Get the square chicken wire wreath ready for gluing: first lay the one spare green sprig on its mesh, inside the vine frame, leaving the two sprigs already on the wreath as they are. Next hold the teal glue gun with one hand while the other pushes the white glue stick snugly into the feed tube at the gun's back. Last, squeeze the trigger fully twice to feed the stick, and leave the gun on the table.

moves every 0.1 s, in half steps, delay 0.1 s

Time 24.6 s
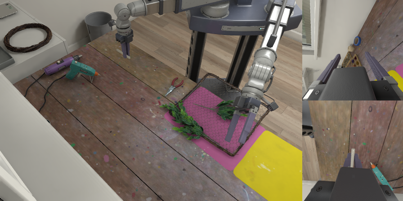C550 R469708493500600499431499428010e492645503 L566673345459545421484582555080e603645416

R514498472496510495500 L488504527500510493460
R528496441492522489500 L470512557500520483460
R541494414487532482500 L458520584498528474460
R550490400485538476500 L450522600497536470500
R559486396487540472500 L447524610496540471461
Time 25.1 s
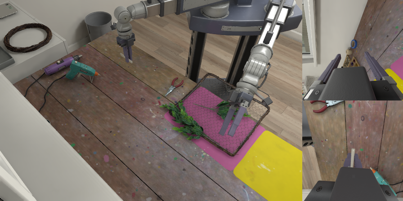C550 R474708482507600493421501439010e492645497 L560676356454550426501583555073e601645424

R563482398490540470500 L450522613496542471500
R566480401493538468500 L455522614494544472500
R570476403496536465500 L458520617494546475500
R575474406498536464500 L460518617492546476500
R577468410502534463500 L463516618490548477500
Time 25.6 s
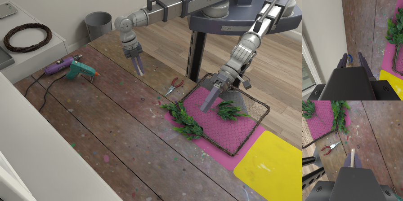C550 R491704455529593480407523470010e493645481 L546683386443560443543580542034e597645442

R582466413506532461500 L467516620490550480500
R583464418510530460500 L471514622488550481500
R584460422514530459500 L475512621488550484500
R585456426517528460500 L478508621489550486500
R579458438517522462500 L483506610489546488500
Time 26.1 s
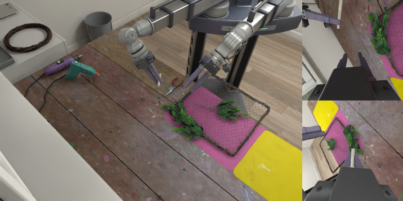C550 R512695431554580474417556500010e498645464 L537687419434567465569572507034e595645460

R572460449518518467500 L489504598488542491500
R555468464514512475500 L494502572491532494500
R538476477510508483500 L496500545495522496500
R519486488506504491500 L493498508499512498500
L489498476
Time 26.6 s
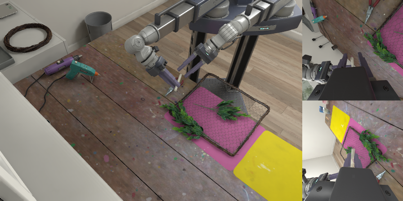C550 R529687419570567475436574521010e502645453 L534689442430569481572566477034e595645471

R502498499 L488498461
L491498464500500500500
L495496476
L498496487
L500498493
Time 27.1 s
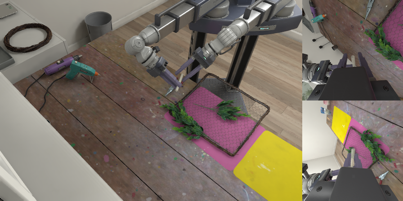C550 R529687418571566476437575522010e502645452 L531689434430569483571566475034e592645463

hold
hold
hold
L503496500500500500466
hold
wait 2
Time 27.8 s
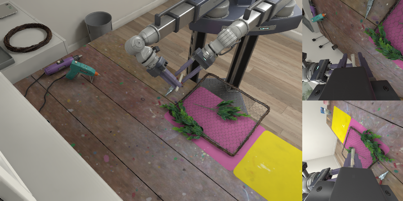C550 R529687419571566476437575521010e502645452 L530689433430569483571566475033e592645462

hold
hold
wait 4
R503498500500500500540
R503498500500500500540
R503498500500500500540
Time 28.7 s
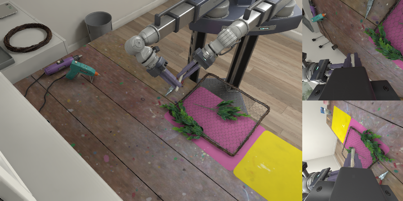C550 R529687419571566476437575522010e502645452 L530689433430569483571566476009e592645462

R503498500500500500540
R503498500500500500540
R503498500500500500538
hold
hold
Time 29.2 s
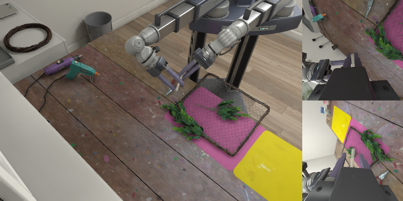C550 R529687419571566476437575522046e502645452 L530689433430569483571566475009e592645462

hold
hold
hold
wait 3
R498498491
R494498475
